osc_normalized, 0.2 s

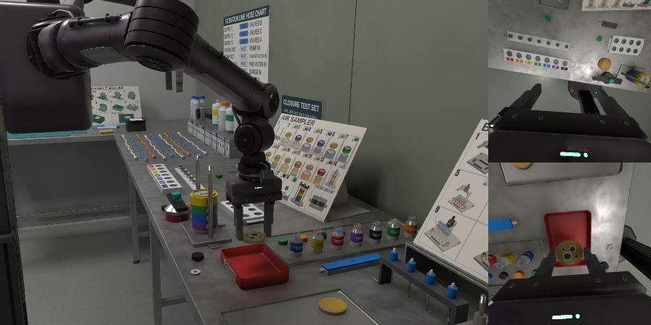R 419 -361 93, 0 0 -100, -100 8 0, 54. L 435 270 366, 0 0 -100, 0 -100 0, 110. Base. Camera 22 -1150 454, 42 88 -23, 90 -43 1

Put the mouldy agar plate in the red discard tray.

[-0.004, 0.007, -0.080, 0.000, 0.000, 0.000, 0.06, 0.000, 0.000, 0.000, 0.000, 0.000, 0.000, -1.00, 0.000, 0.000, 0.000]
